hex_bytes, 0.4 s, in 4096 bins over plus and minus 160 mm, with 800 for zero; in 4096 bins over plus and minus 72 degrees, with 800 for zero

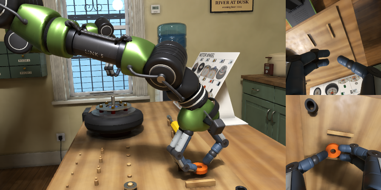R 110 252 478, 0 100 0, -95 0 -33, 23, tips 0 -20 130, 12 20 131, -12 20 131. L -138 115 1152, 0 100 0, 42 0 91, 16, tips 0 17 129, 12 -16 131, -12 -16 131. Base. Camera 284, -1 18 98, 100 4 0

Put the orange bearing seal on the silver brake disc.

4AA8E2630801802657F008008008008008008008008008008027FD7FE800800800DF0800800800800800800800800800800800800
